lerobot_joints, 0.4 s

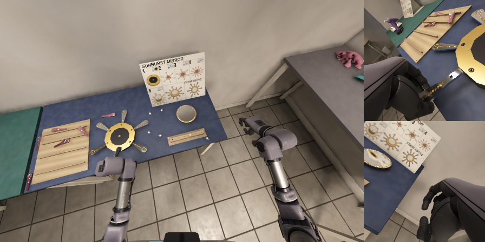R joints -6 33 121 33 -65 3, 470 -352 134, 13 3 -99, 96 25 14, 4, tips 15 33 108, 22 60 110, 5 43 74, -11 40 66, -27 38 60. L joints -20 6 119 -32 -99 88, 266 398 43, -1 0 -100, 2 -100 0, 23, tips 14 -26 124, 22 -63 125, 5 -65 126, -12 -42 56, -28 -40 51. Torso joints 634. Base. Head 0 66. Camera 220 0 786, 41 0 -91, 0 -100 0
{"right_j1.pos": -6.0, "right_j2.pos": 33.3, "right_j3.pos": 121.0, "right_j4.pos": 33.3, "right_j5.pos": -65.1, "right_j6.pos": 2.9, "right_grip.pos": 4, "right_thumb_x.pos": 15.2, "right_thumb_y.pos": 33.0, "right_thumb_z.pos": 108.2, "right_index_x.pos": 22.1, "right_index_y.pos": 60.4, "right_index_z.pos": 109.5, "right_middle_x.pos": 5.0, "right_middle_y.pos": 43.5, "right_middle_z.pos": 74.4, "right_ring_x.pos": -11.3, "right_ring_y.pos": 40.2, "right_ring_z.pos": 66.3, "right_little_x.pos": -27.1, "right_little_y.pos": 37.8, "right_little_z.pos": 59.8, "left_j1.pos": -20.4, "left_j2.pos": 5.6, "left_j3.pos": 118.7, "left_j4.pos": -32.0, "left_j5.pos": -99.5, "left_j6.pos": 87.8, "left_grip.pos": 24, "left_thumb_x.pos": 14.5, "left_thumb_y.pos": -26.0, "left_thumb_z.pos": 124.3, "left_index_x.pos": 21.9, "left_index_y.pos": -62.9, "left_index_z.pos": 125.4, "left_middle_x.pos": 5.0, "left_middle_y.pos": -64.9, "left_middle_z.pos": 126.2, "left_ring_x.pos": -11.7, "left_ring_y.pos": -42.5, "left_ring_z.pos": 55.8, "left_little_x.pos": -27.8, "left_little_y.pos": -40.4, "left_little_z.pos": 50.9, "t1.pos": 634.1, "forward.pos": 0.0, "left.pos": 0.0, "turn_left.pos": 0.0, "pan.pos": 0.1, "tilt.pos": 65.9}

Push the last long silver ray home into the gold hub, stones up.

{"right_j1.pos": -5.9, "right_j2.pos": 33.3, "right_j3.pos": 121.0, "right_j4.pos": 33.3, "right_j5.pos": -65.1, "right_j6.pos": 2.9, "right_grip.pos": 4, "right_thumb_x.pos": 15.3, "right_thumb_y.pos": 32.9, "right_thumb_z.pos": 108.2, "right_index_x.pos": 22.0, "right_index_y.pos": 60.5, "right_index_z.pos": 109.6, "right_middle_x.pos": 5.0, "right_middle_y.pos": 43.5, "right_middle_z.pos": 74.8, "right_ring_x.pos": -11.3, "right_ring_y.pos": 40.2, "right_ring_z.pos": 66.6, "right_little_x.pos": -27.1, "right_little_y.pos": 37.1, "right_little_z.pos": 59.2, "left_j1.pos": -20.1, "left_j2.pos": 5.3, "left_j3.pos": 113.2, "left_j4.pos": -31.4, "left_j5.pos": -95.7, "left_j6.pos": 90.0, "left_grip.pos": 8, "left_thumb_x.pos": 15.6, "left_thumb_y.pos": -36.0, "left_thumb_z.pos": 122.3, "left_index_x.pos": 21.8, "left_index_y.pos": -58.6, "left_index_z.pos": 124.2, "left_middle_x.pos": 5.0, "left_middle_y.pos": -59.8, "left_middle_z.pos": 123.7, "left_ring_x.pos": -11.6, "left_ring_y.pos": -42.1, "left_ring_z.pos": 56.4, "left_little_x.pos": -27.6, "left_little_y.pos": -40.5, "left_little_z.pos": 51.0, "t1.pos": 634.1, "forward.pos": 0.0, "left.pos": 0.1, "turn_left.pos": 0.0, "pan.pos": 0.0, "tilt.pos": 65.9}
